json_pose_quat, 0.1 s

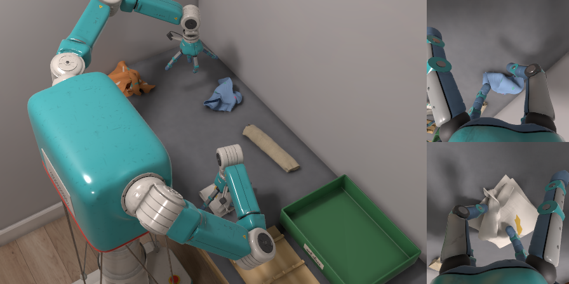R 348 -134 31, 0 2 -100, 0 100 2, 48, tips 0 -31 123, 94 0 110, 0 30 123, -91 0 113. L 528 362 150, 1 -1 -100, 24 97 0, 44, tips 0 29 123, 96 0 108, 0 -28 123, -95 0 110. Base. Camera -270 -937 1484, 37 53 -76, 83 -55 2
{"right": {"position": [0.348, -0.134, 0.031], "rotation": [0.002, 0.000, 1.000, 0.012], "gripper": 0.048, "thumb": [0.000, -0.031, 0.123], "index": [0.094, 0.000, 0.110], "middle": [0.000, 0.030, 0.123], "ring": [-0.091, 0.000, 0.113]}, "left": {"position": [0.528, 0.362, 0.150], "rotation": [0.006, 0.120, 0.993, -0.003], "gripper": 0.044, "thumb": [0.000, 0.029, 0.123], "index": [0.096, 0.000, 0.108], "middle": [0.000, -0.028, 0.123], "ring": [-0.095, 0.000, 0.110]}, "base": [0.000, 0.000, 0.000]}

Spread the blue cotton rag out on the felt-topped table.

{"right": {"position": [0.348, -0.131, 0.031], "gripper": 0.051, "thumb": [0.000, -0.032, 0.123], "index": [0.097, 0.000, 0.108], "middle": [0.000, 0.031, 0.123], "ring": [-0.098, 0.000, 0.107]}, "left": {"index": [0.097, 0.000, 0.109], "middle": [0.000, -0.029, 0.123], "ring": [-0.097, 0.000, 0.108]}}
